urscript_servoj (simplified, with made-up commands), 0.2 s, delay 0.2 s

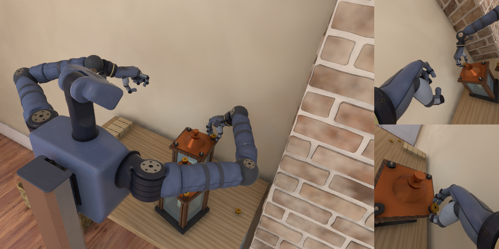R joints 80 46 -76 78 105 -62 -39, 621 -200 1075, 2 4 -100, 43 90 5, 33, tips 15 23 124, 23 71 126, 7 70 125, -10 40 66, -22 39 59. L joints 98 66 -73 128 83 -46 27, 479 115 1282, 33 -34 -88, -62 63 -47, 18, tips 17 -24 106, 17 -70 108, 6 -44 74, -10 -40 66, -21 -39 60. Torso joints 783. Base. Camera -450 -607 1994, 71 36 -61, 51 -86 7
right: servoj([1.3891, 0.8039, -1.3326, 1.3587, 1.8405, -1.0821, -0.6836])
right: rq_move(168)
right: set_thumb([0.015, 0.023, 0.124])
right: set_index([0.023, 0.071, 0.126])
right: set_middle([0.007, 0.070, 0.125])
right: set_ring([-0.010, 0.040, 0.066])
right: set_little([-0.022, 0.039, 0.059])
left: servoj([1.7046, 1.1483, -1.2739, 2.2333, 1.4412, -0.7964, 0.4725])
left: rq_move(207)
left: set_thumb([0.017, -0.024, 0.106])
left: set_index([0.017, -0.070, 0.108])
left: set_middle([0.006, -0.044, 0.074])
left: set_ring([-0.010, -0.040, 0.066])
left: set_little([-0.021, -0.039, 0.060])
set_torso([0.783])
set_base([0.000, 0.000, 0.0000])

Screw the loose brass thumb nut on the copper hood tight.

right: servoj([1.4187, 0.5204, -1.2583, 0.8334, 2.0096, -1.6239, -1.5099])
right: rq_move(167)
right: set_index([0.023, 0.070, 0.126])
right: set_middle([0.007, 0.071, 0.125])
right: set_little([-0.021, 0.039, 0.059])
left: servoj([1.7056, 1.1488, -1.2733, 2.2351, 1.4413, -0.7970, 0.4738])
left: set_thumb([0.017, -0.023, 0.106])
left: set_index([0.017, -0.071, 0.108])
left: set_middle([0.007, -0.043, 0.074])
left: set_little([-0.021, -0.039, 0.059])
set_base([0.000, 0.000, 0.0001])
